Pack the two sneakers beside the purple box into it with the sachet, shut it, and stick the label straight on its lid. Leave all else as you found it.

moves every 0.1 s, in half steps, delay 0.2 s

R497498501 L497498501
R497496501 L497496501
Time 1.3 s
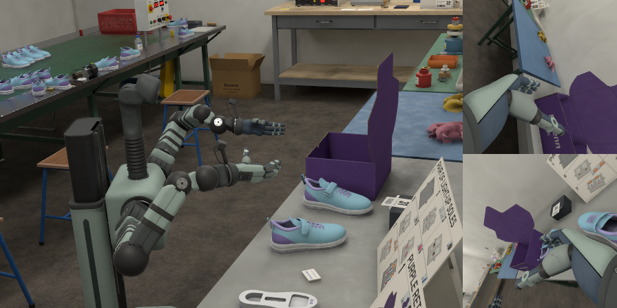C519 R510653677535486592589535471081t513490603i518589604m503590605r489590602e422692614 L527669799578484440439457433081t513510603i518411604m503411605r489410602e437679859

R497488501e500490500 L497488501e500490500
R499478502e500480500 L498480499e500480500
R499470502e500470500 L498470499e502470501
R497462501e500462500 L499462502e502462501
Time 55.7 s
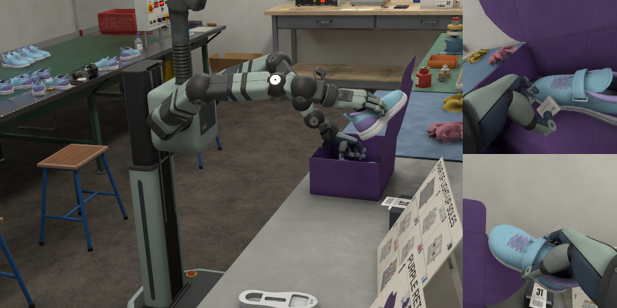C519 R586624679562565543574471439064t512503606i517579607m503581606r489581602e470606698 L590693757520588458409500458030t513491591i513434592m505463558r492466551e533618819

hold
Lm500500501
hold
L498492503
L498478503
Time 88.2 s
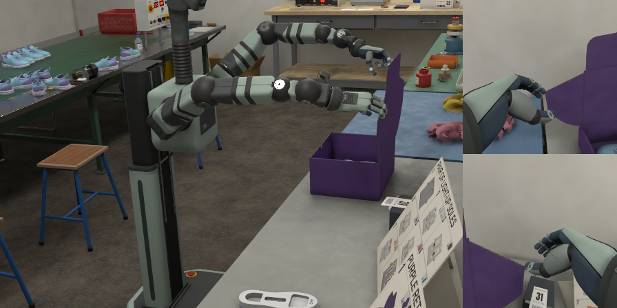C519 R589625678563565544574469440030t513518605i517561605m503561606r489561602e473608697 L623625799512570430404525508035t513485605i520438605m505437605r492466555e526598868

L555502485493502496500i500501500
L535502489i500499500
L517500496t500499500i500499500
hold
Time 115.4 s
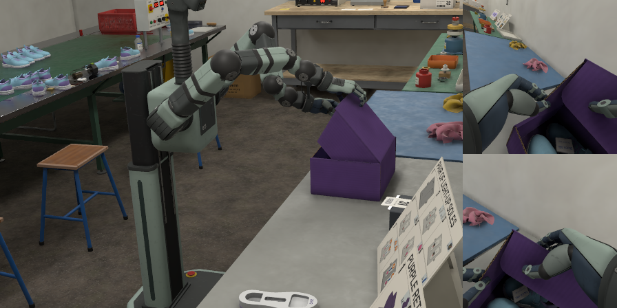C519 R590643765541587529588471462044t514511605i517567606m503569605r489566602e487596728 L585658783568537437436489424000t513466604i519456605m506456605r492464547e519592830

Rr500499500
Rt499507500m500496500
Rt499507499i500498500m500497500
Ri500498500r500499500
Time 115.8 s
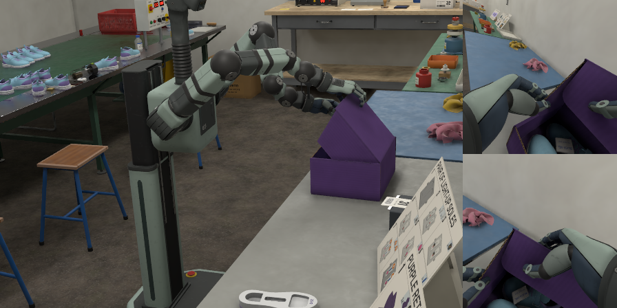C519 R590643765541587528588470462039t514513604i517563605m503565605r489565602e487596728 L585658783568537437436489424000t513466604i520457605m506456605r492464547e519592830

Rt499508499i500497500m500498500
Rt499508499i500497500m500497500
Rt499510499i500496500r500499500
Rt500511498i500496499m500496499r500498500
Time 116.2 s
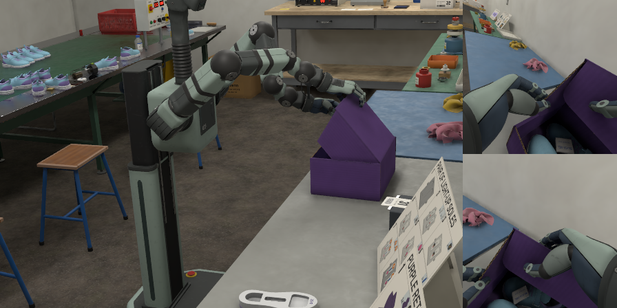C519 R590643765541586528588470462034t514515604i517561605m503563605r489564602e488596728 L585658783568537437436489424000t513466604i520457605m506456605r492464547e519592830

hold
Rt499505499i500498500m500497500
Rt499502500i500500501m500499500
Rt499501500 Lt503476488i498507497m498512493
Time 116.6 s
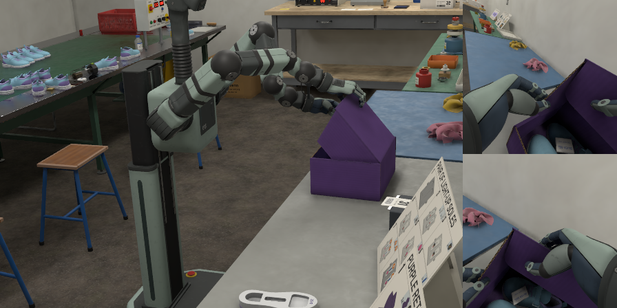C519 R590643764542587528588470462029t514519604i517558604m503561605r489563602e488596728 L585658783568537437436489424000t513467604i520457605m506456605r492464547e519592830

Ri500501500m500499500 Lt501489496i499503499m499505497
Rt500501500m500499500 Lt499500500i500499500m499500500
Lt499500500m499499500
Ri500501500 Lt500501500i500499500
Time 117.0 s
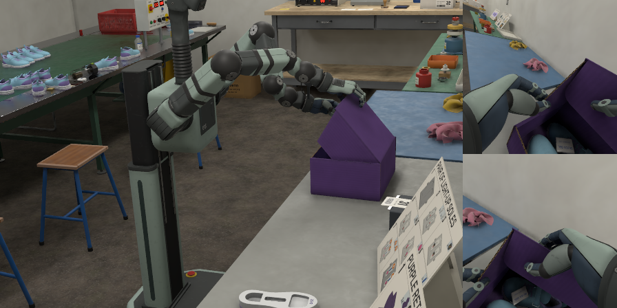C519 R590643764542587528588470462031t514516604i518559605m503561605r489563602e488596728 L585658783568537437436489424000t514467605i520456605m506456605r492464547e519592830

Rt499502500m500499500 Lm500499500
Lt500502500i500498500m500498500
Rt499502500 Lt500505499i500494500m500494500r500501502
Rr500501500 Lt500508499i500491500m500491500r500501504
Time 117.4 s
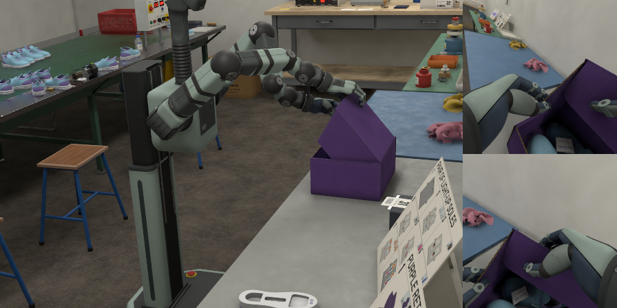C519 R590643764542587528588470462033t514515605i518560605m503562605r489563602e488596728 L585658783568537437436488424003t513469605i520454605m506454605r492464547e519592830

Rt499502500 Lt500510500i500489500m499489500r500501504
Rr500499500 Lt499511500i500488500m499489500r500501505
Rr500499500 Lt499511500i500489500m500489500r500501504
Lr500501504
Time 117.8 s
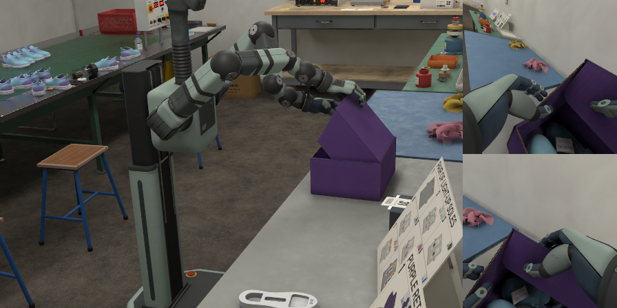C519 R590643764541587528588470462034t514514605i518560605m503562605r489564602e488596728 L585658783568537437436488424022t513478604i520444605m505443605r492465551e519592830

Lt500504500i500496500m500496500
hold
hold
hold
hold
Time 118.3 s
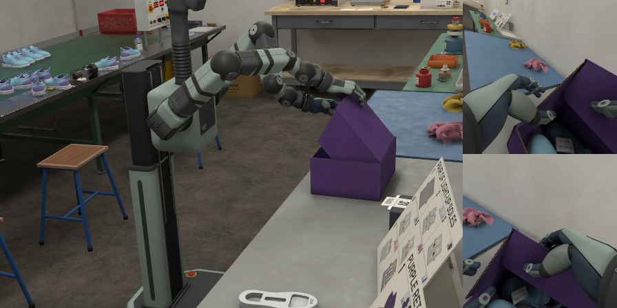C519 R590643764541587528588470462034t514514605i518560605m504562605r489563602e488596728 L585658783568537437436488424040t512487604i520435605m505434605r492466556e519592831

L497498501
L487500509
L474502519e487488499
L464502529502502501500e474478500
Rt499502500m500499500 L466500535504506500500e477476514
R493508503498500496500t500501500m500499500 L479498544511514502500e493478548
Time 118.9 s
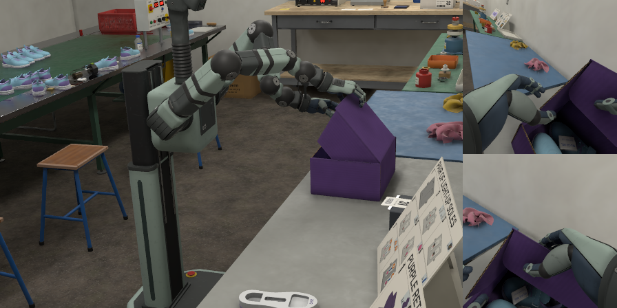C519 R590643764541587528588470462034t514514605i518560605m504562605r489563602e488596728 L582659786568537437436488424040t512487604i520435605m505434605r492466556e518591831

R486516510495500492500t500499500m500500499 L495496549514520504500
R480526513493502486500i500501500m500501500r500501500 L504492553517526506500
R475534517493502481500 L510490551520528506500
R473538516491500480500i500501500 L511488553520530506500
